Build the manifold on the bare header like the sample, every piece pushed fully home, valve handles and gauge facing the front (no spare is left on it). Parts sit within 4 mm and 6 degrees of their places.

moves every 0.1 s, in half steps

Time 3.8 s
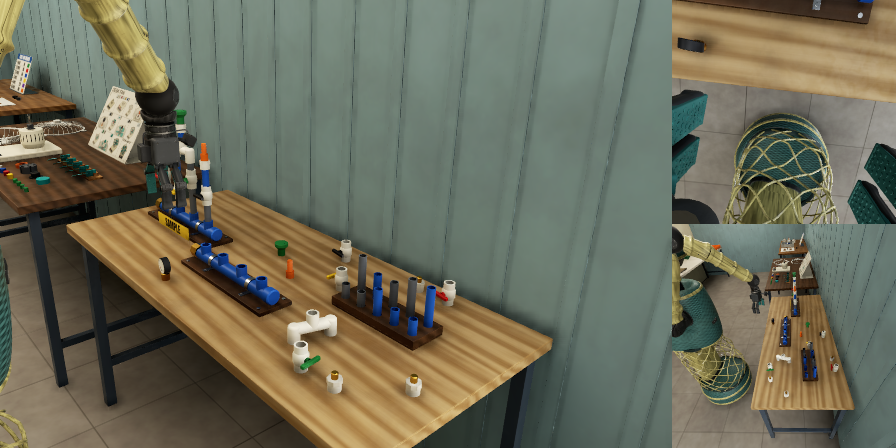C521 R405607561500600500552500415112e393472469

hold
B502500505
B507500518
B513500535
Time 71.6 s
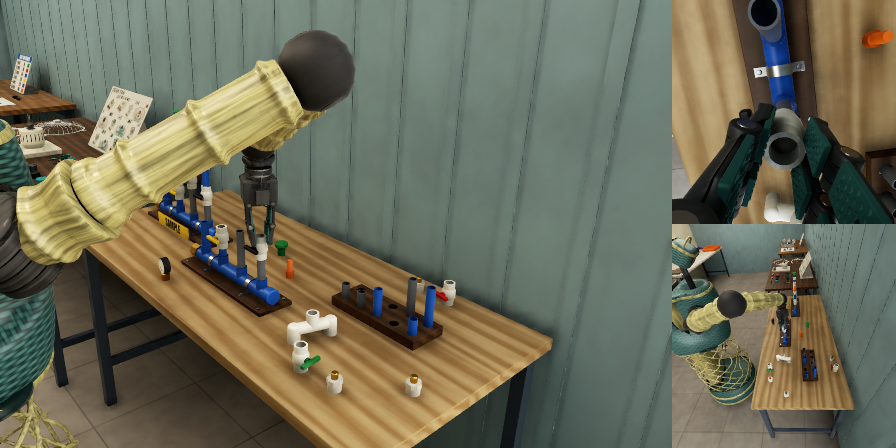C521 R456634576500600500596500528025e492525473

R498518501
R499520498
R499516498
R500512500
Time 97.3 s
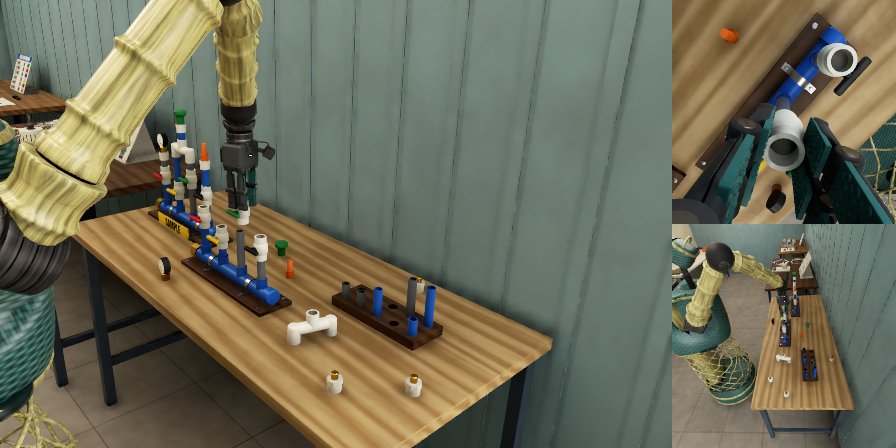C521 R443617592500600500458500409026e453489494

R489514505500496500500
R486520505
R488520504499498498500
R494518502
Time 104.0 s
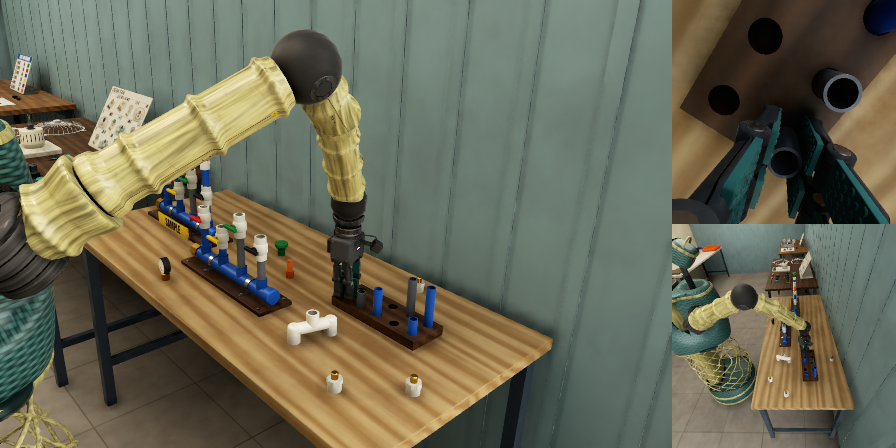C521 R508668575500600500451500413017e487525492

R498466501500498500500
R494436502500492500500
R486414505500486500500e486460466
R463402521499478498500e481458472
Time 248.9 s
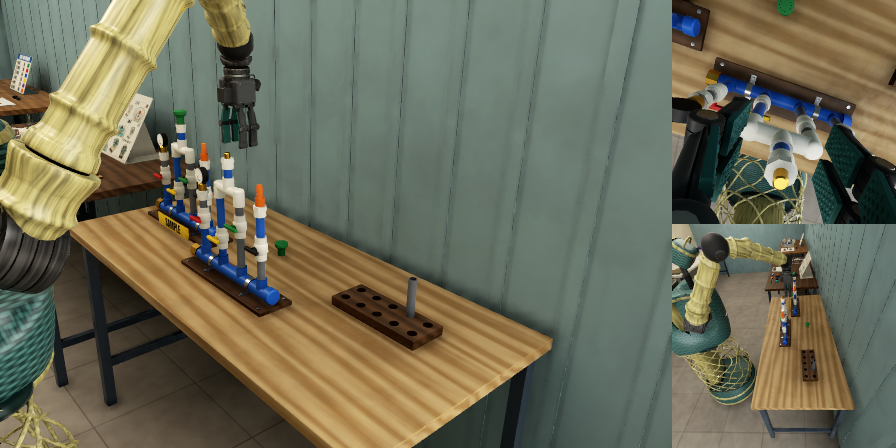C521 R440585613500600500569500428060e440482498

R546588580500502500500e524560591
R547594579e523566589
R548598576e521572587
R547598575e521576583
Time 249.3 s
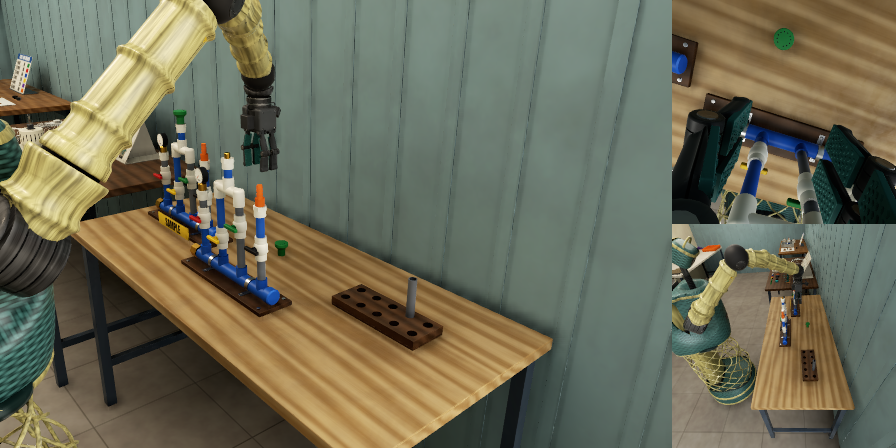C521 R451605630500600499569500427060e445497518

R543604572502502499500e519580580
R539610568e516584576
R534616557502502499500e516586569
R527618547e513584561
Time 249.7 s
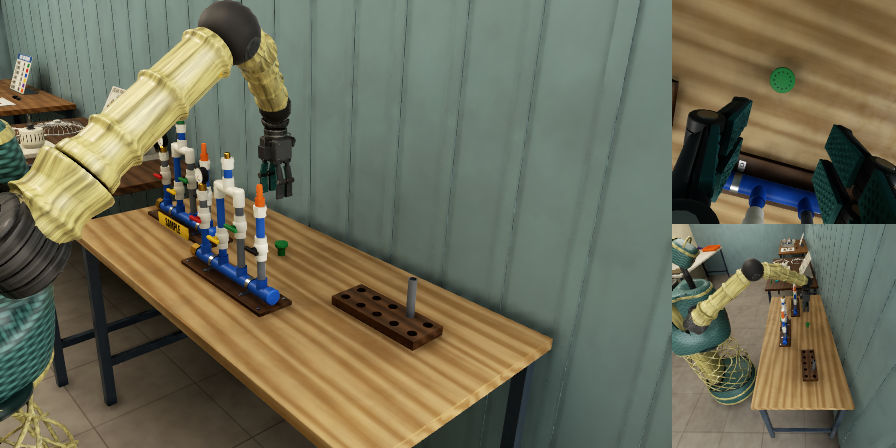C521 R459629644499600499567500426060e449516535

R521620534e510578554
R513618523502502499500e509572545
R506602513e508560533
R502580506e505544521
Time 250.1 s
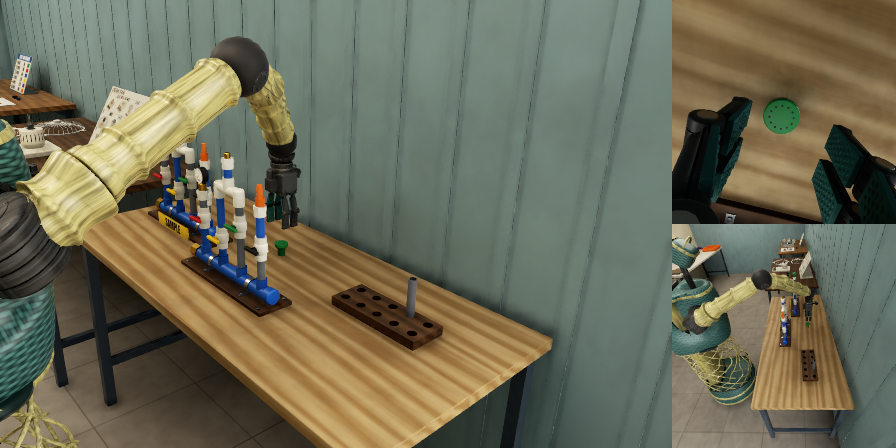C521 R462653649499600499567500426060e451532545

R500554500e502528513
R499532498e502516506
R500514500502500499500
hold
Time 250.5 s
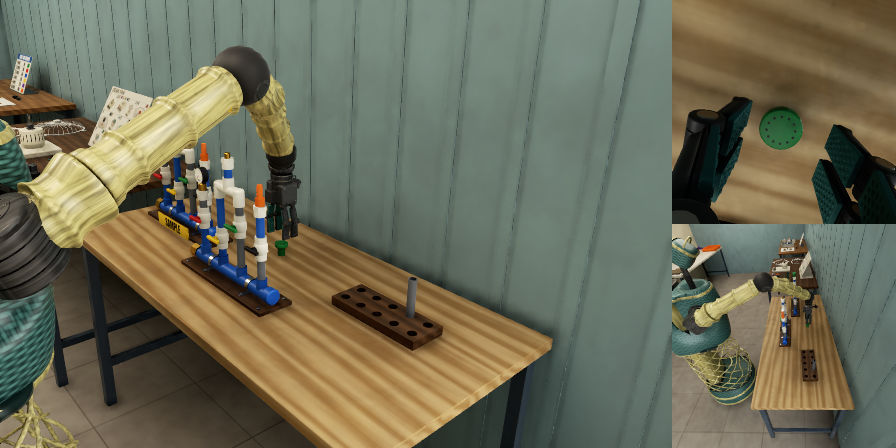C521 R462659649500600500567500426060e452536547

hold
hold
R497512499500500500495
R496528501
R496542501
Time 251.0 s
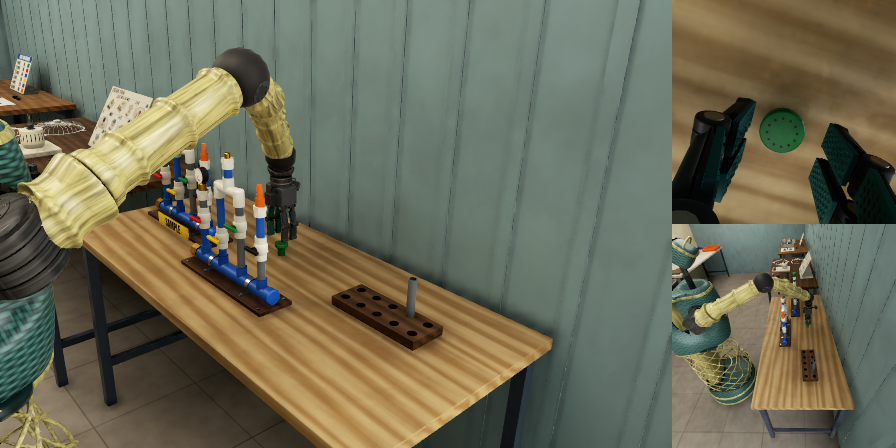C521 R461662649500600500567500426055e452538548

R497546499
R497538499
R498524501
hold
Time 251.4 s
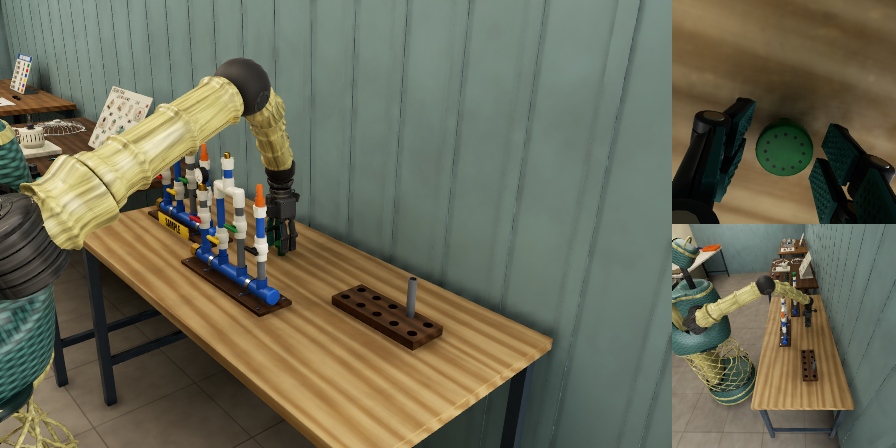C521 R461670649500600500567500426055e452543551

R500502500
hold
hold
R500498500500500500460
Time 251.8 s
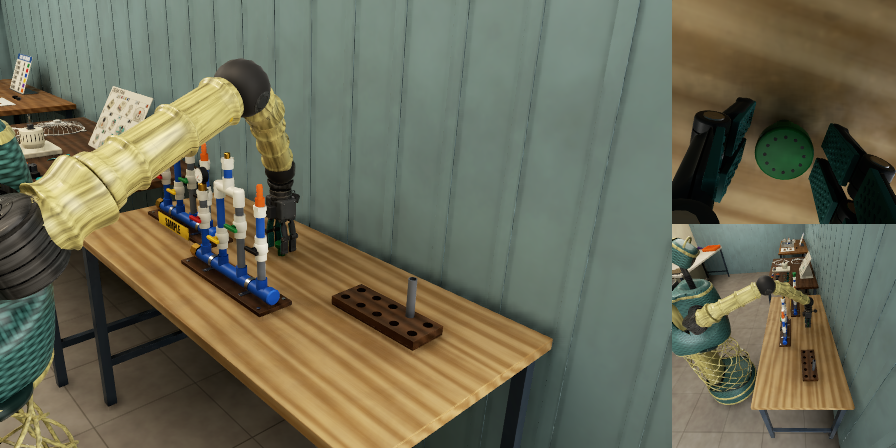C521 R461671649500600500567500426055e452543551

R499498498500500500460
R499500498500500500460
R500500500500500500463
hold
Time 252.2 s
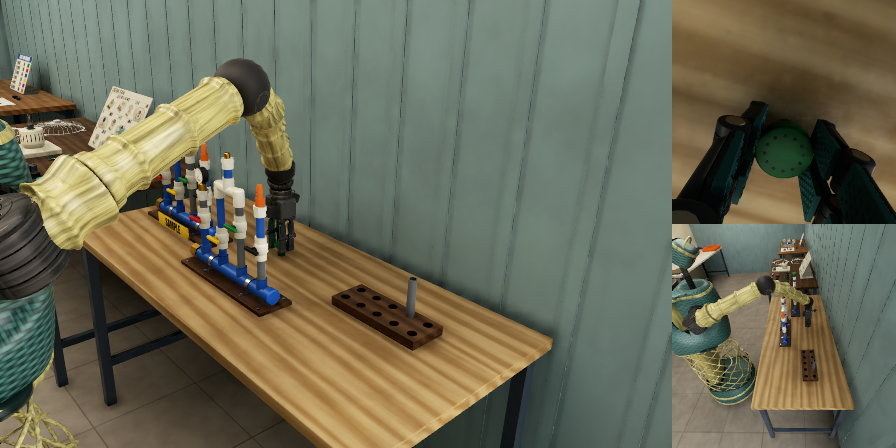C521 R461670649500600500567500426036e452543550

hold
hold
R498486501
R497468499
R497436495e502462479
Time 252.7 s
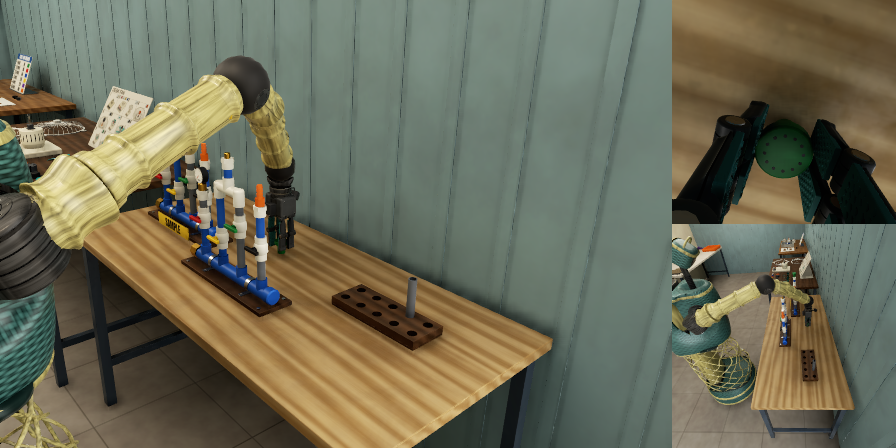C521 R461667649500600500567500426036e451540550

R496408491e501444470
R491388484e495426462
R485376479e491418455
R480374468e490414446
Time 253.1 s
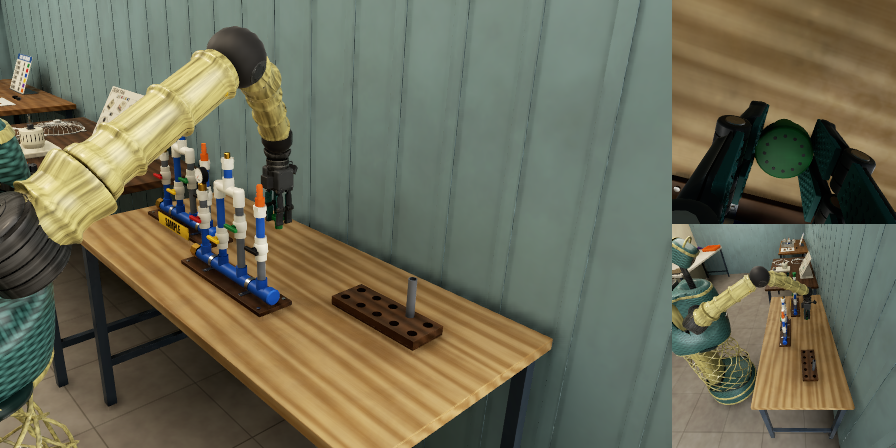C521 R459644646500600501567500426036e450525541

R476378458e488414440
R471382452e484416435
R467384445e484418431
R463388440e483420427
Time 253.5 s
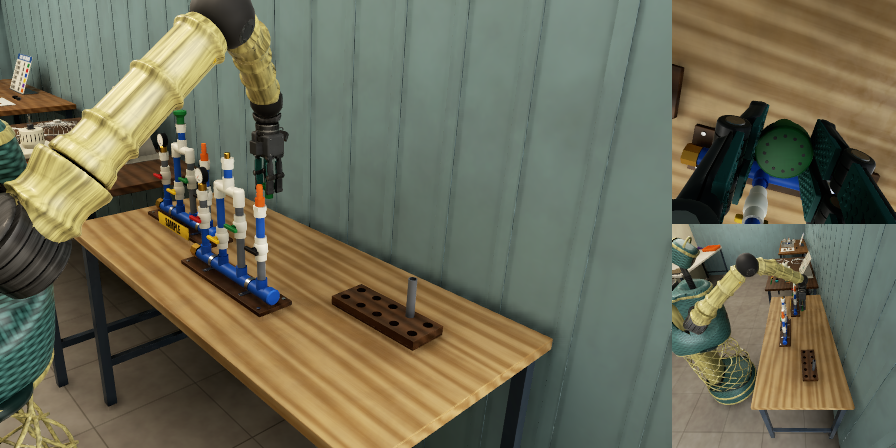C521 R453618635500600501567500426036e447506527

R461390437e481424423
R460392435e478428423
R463390436e477434421
R463390436e477440421
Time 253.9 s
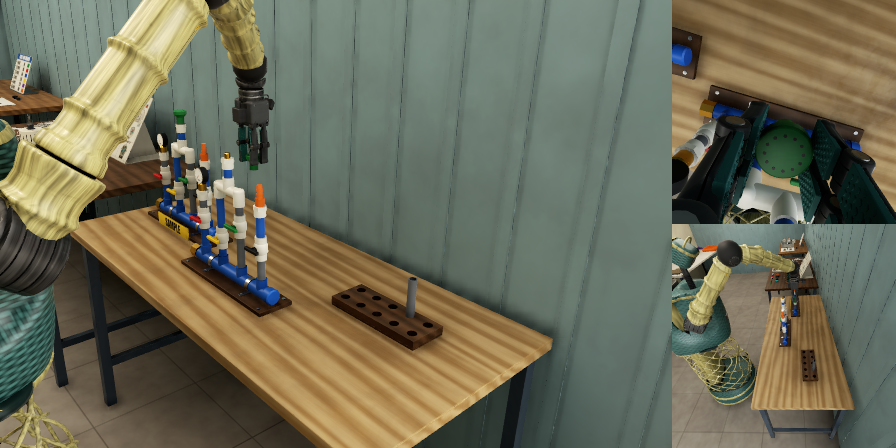C521 R445594621500600501567500426036e442489509

R461394437e479446420
R461406437
R465424442
R470458450
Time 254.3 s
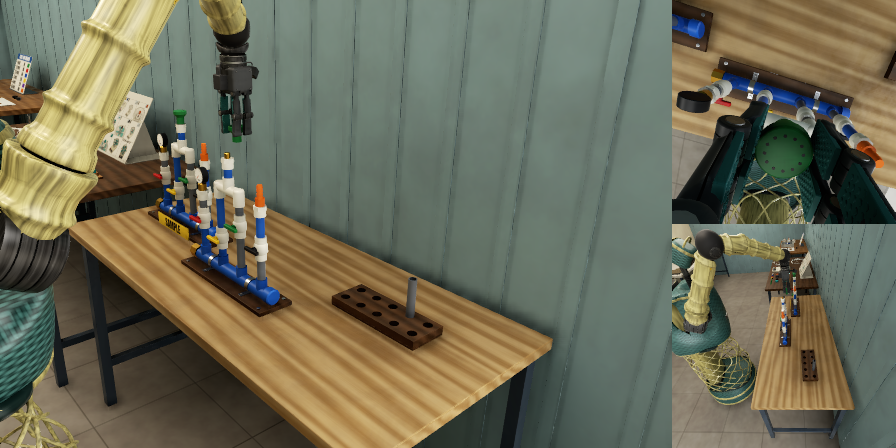C521 R437574608500600501567500426036e437478493

R475492461
R487514477
R495520493
R499514498
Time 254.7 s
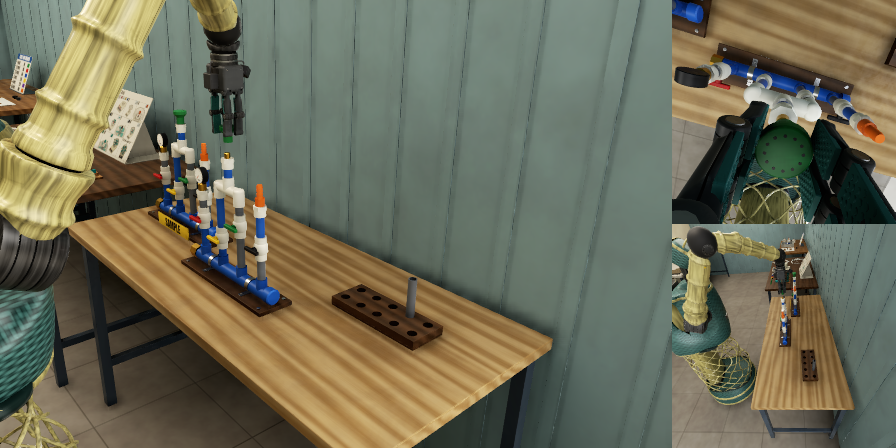C521 R434575602500600500567500426036e436476488

hold
hold
hold
R498502501
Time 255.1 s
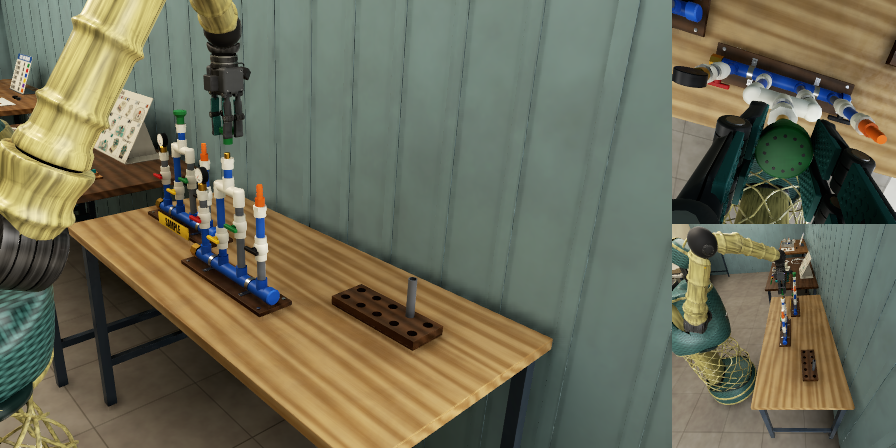C521 R434575602500600500567500426036e436476488

R497508499497500502500
R495514496495500506500
R497518495495500506500
R498518497
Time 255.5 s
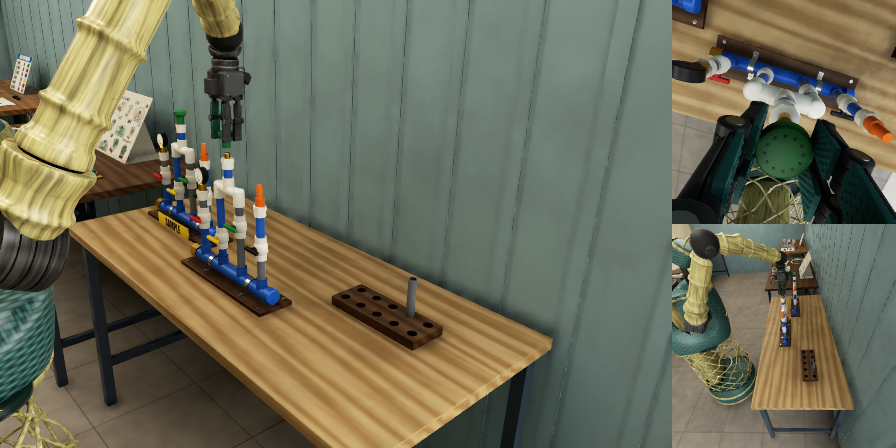C521 R433578601497600497567500426036e437478490

R497518499
R497518499
R500518500
R500518500
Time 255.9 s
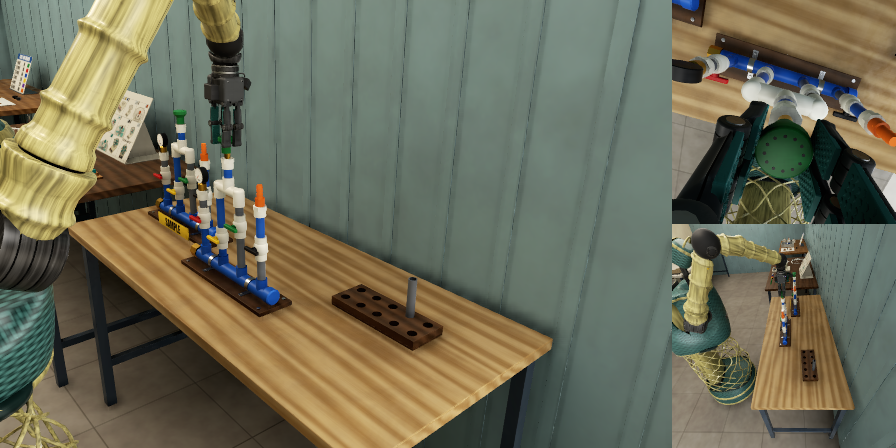C521 R433581601497600497567500426036e437478491

R500518500498500501500
hold
hold
R499520498
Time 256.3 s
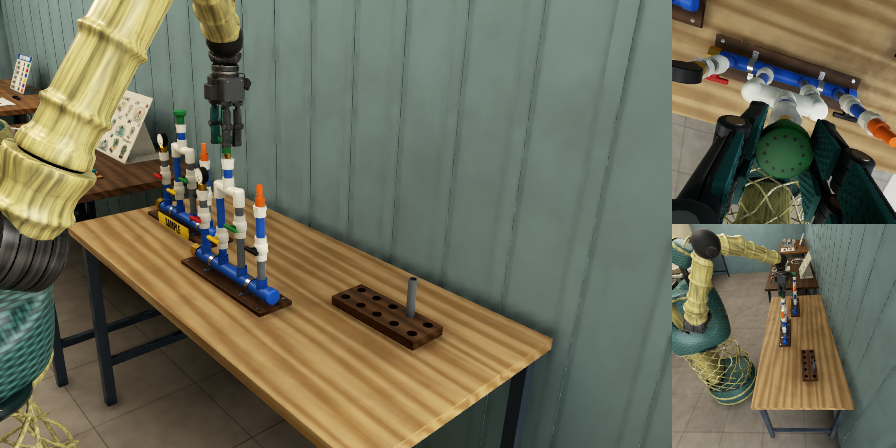C521 R433581601497600497567500426036e437478491

R499516498
R500512500
R502508499
R500504500
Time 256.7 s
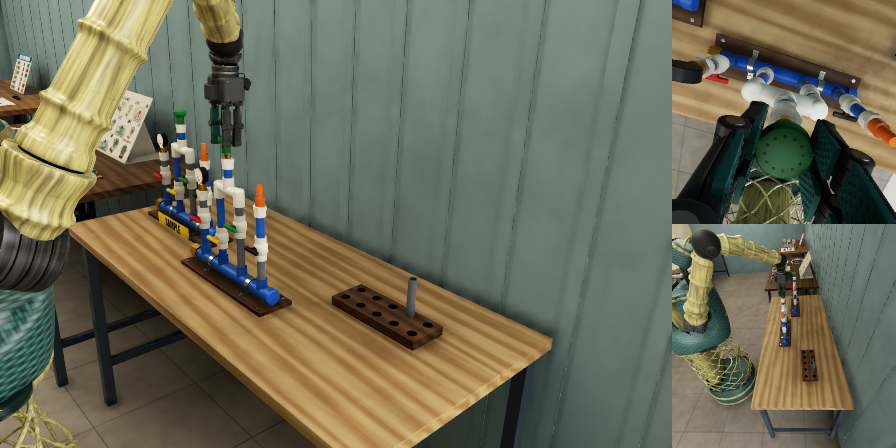C521 R433581601497600497567500426036e437478491

hold
hold
R499504498
hold
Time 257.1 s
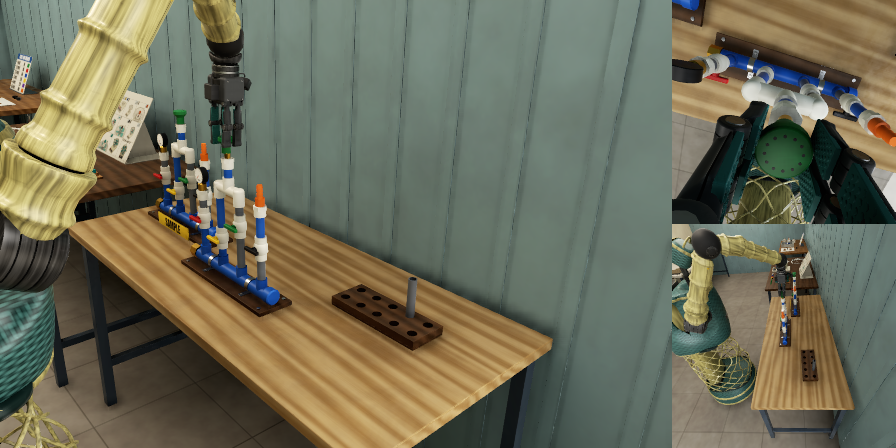C521 R433581601496600497567500426036e437478491

hold
R500488500
R500476500500500500500
R499474503
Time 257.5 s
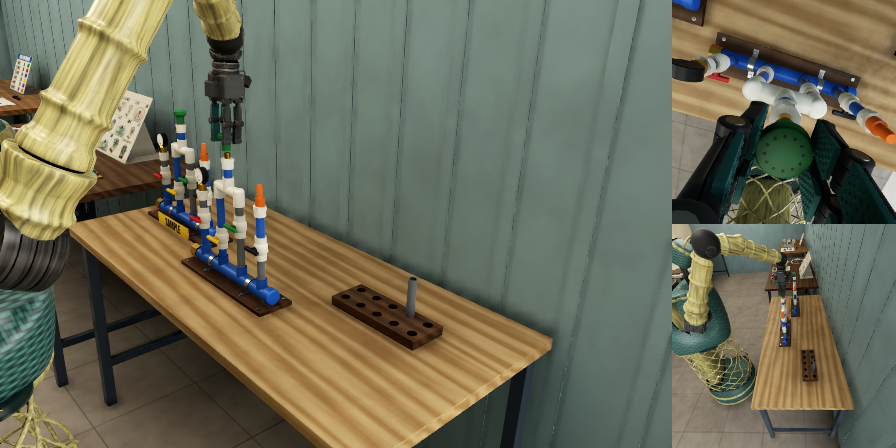C521 R433578601496600497567500426036e437477490

R499480506
R501486509
R503488508
hold
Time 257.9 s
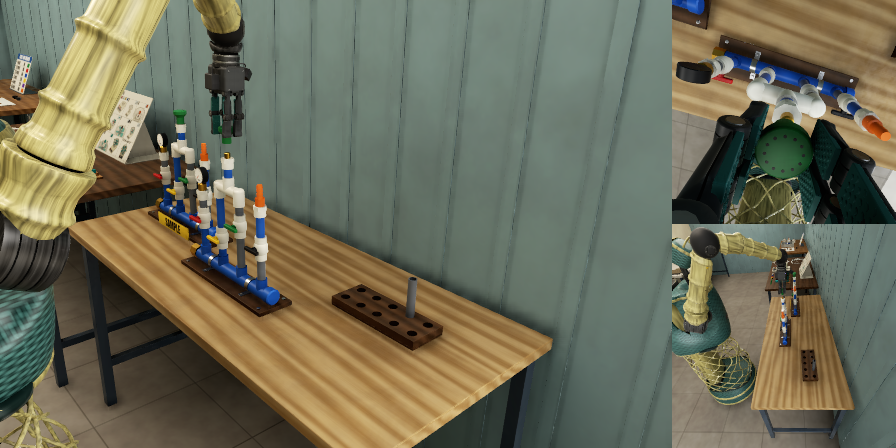C521 R433575603496600497567500426036e436477490

hold
hold
hold
R498508497
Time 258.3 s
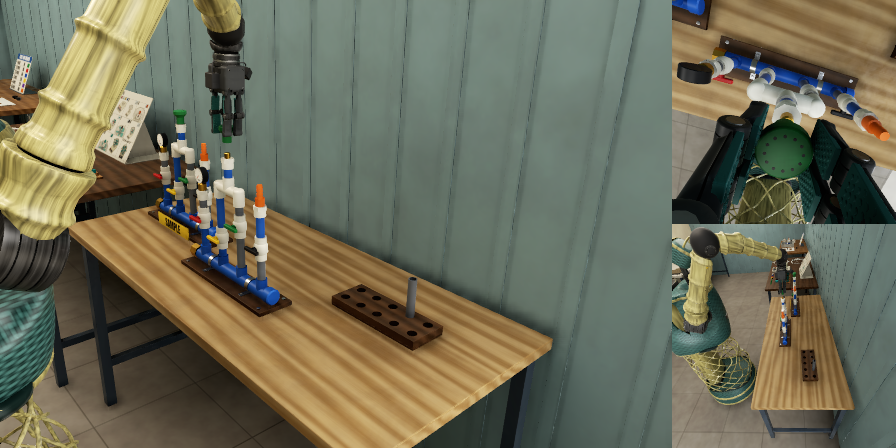C521 R433574603496600497567500426036e436477490

R497518492
R499522491
R499522496
R499522498
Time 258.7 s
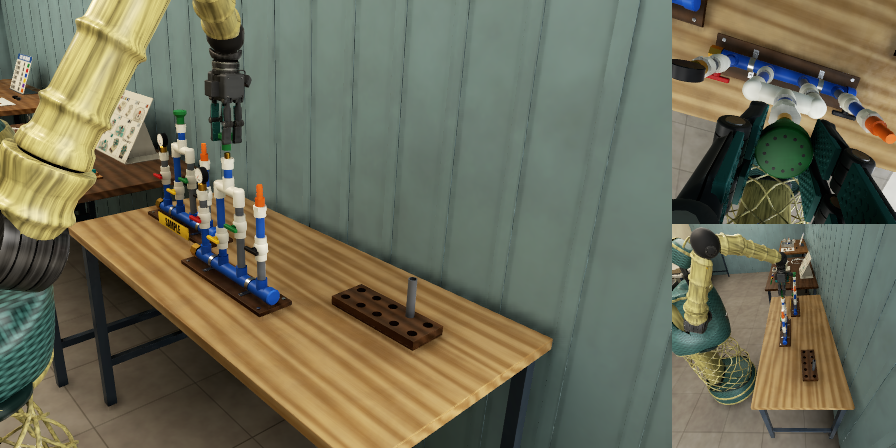C521 R433579601496600497567500426036e436477491

R500520500
R500516500
R499516498
hold
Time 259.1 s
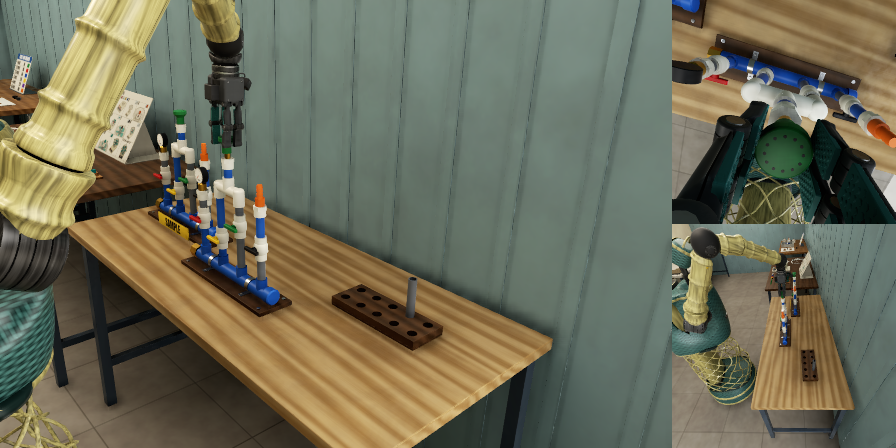C521 R433581601497600498567500426036e436477491

hold
R500518500
hold
R499516498
R499512498
R500508500
R500504500
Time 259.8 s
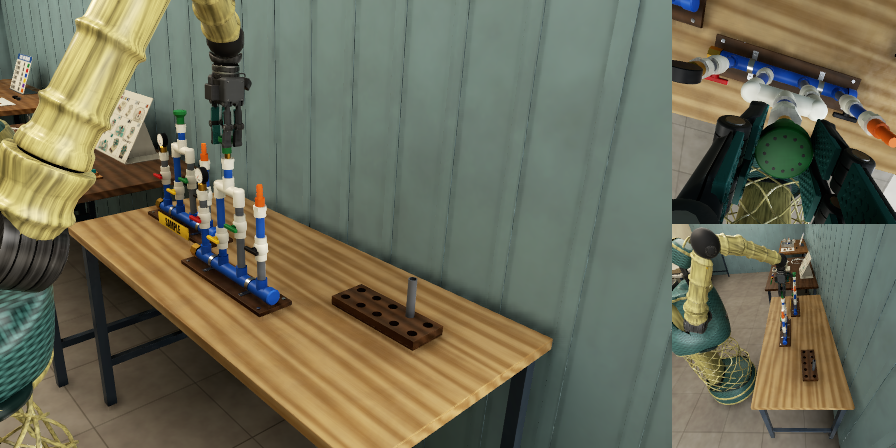C521 R433581601497600497567500426036e436477491

hold
R497502499
hold
hold
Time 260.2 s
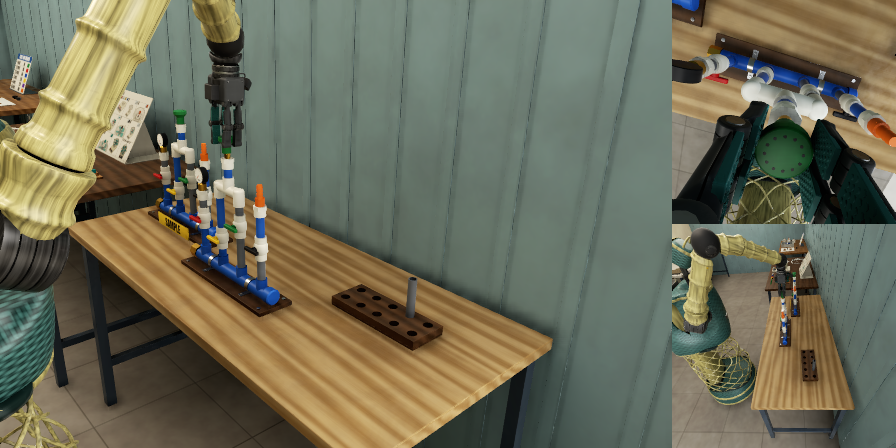C521 R433581601497600497567500426036e436477491

R500488500
R500476500
R501476502
R502482503502500499500
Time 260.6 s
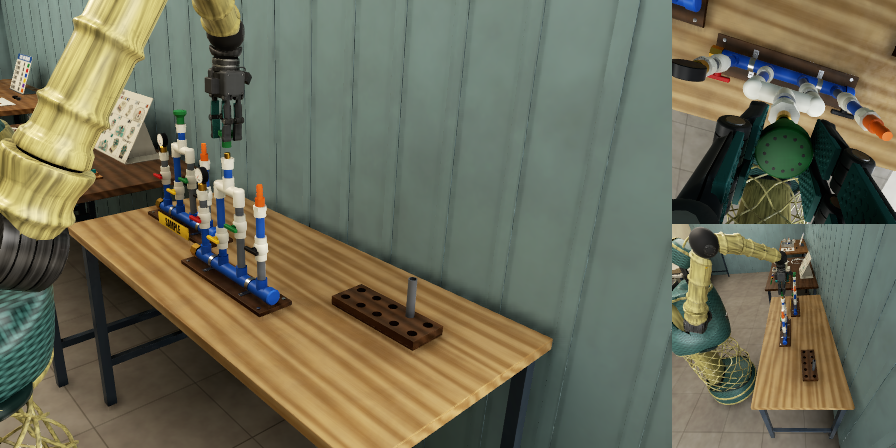C521 R433577601497600497567500426036e436477490

R505486507
R503488505502500499500
hold
R500498500
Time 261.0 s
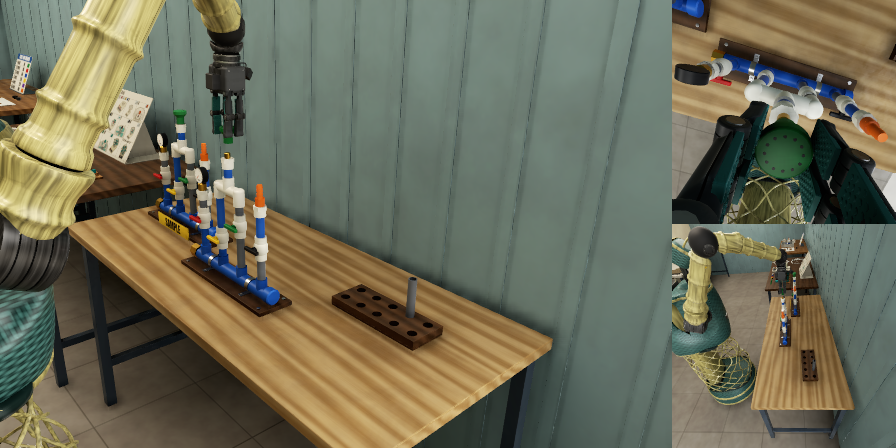C521 R434575602497600498567500426036e435476489

hold
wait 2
R496508498502500499500
R495518496
R495522496
